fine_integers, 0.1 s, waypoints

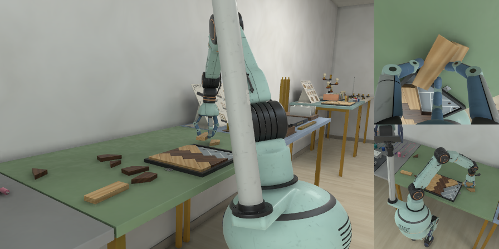R 366 -354 851, 3 0 -100, -96 -26 -3, 43, tips 0 -38 147, 21 15 145, -20 15 145. Base. Camera -373 793 1130, 59 -79 -17, -80 -60 2
36562,-35372,85085,-24799,18946,-363,4300,0,-3772,14667,2052,1496,14491,-2037,1515,14494,0,0,0

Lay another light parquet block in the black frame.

31363,-28340,85027,-26213,15247,-503,2888,0,-2723,14437,1643,877,14293,-1657,948,14305,-3,37,0
